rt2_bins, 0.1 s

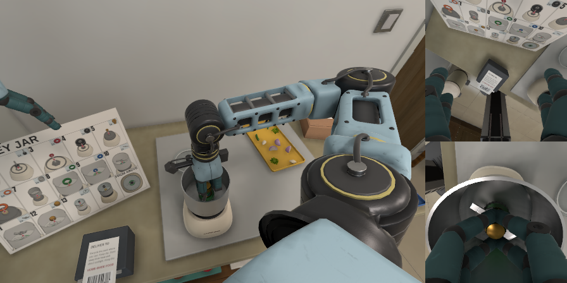R 323 -261 182, 0 0 -100, 89 -46 0, 0, tips 20 -3 130, 19 3 130, -19 3 130, -19 -3 129. L 577 1 380, 0 0 -100, 0 -100 0, 112, tips 19 66 131, 19 -66 131, -19 -66 131, -19 66 131. Base. Head -46 46. Camera 109 -60 659, 48 -50 -72, -72 -69 0

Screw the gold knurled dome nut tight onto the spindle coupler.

0 128 128 128 128 128 87 254 128 128 128 128 128 128 128 128 128 128 128 128 128 128 128 128 128 128 0 128 128 128 128 128 128 128 128 128 128 128 128 128 128 128 128 128
